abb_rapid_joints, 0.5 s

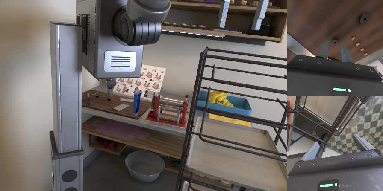R joints 8 139 21 125 -76 55 138, 300 -414 1450, 0 0 -100, 0 -100 0, 110. L joints 59 80 -113 89 -36 -5 86, 284 619 880, 0 0 -100, 21 98 0, 38. Torso joints 928. Base. Camera -226 -862 1423, 46 83 -32, 89 -45 10
T_ROB_R: MoveAbsJ [8.5,139.4,20.7,125.3,-76.1,55.5,138.4], vmax, fine, tool0;
T_ROB_R: g_MoveTo 110.0;
T_ROB_L: MoveAbsJ [59.1,80.0,-112.8,89.1,-36.3,-4.6,85.7], vmax, fine, tool0;
T_ROB_L: g_MoveTo 37.9;
Set_torso [927.8];
Set_base [0.0,0.0,0.0];

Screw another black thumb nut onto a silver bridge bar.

T_ROB_R: MoveAbsJ [8.6,139.4,20.6,125.4,-76.2,55.5,138.4], vmax, fine, tool0;
T_ROB_L: MoveAbsJ [54.7,75.9,-113.3,84.2,-31.6,-3.4,87.1], vmax, fine, tool0;
Set_base [0.0,0.1,0.0];
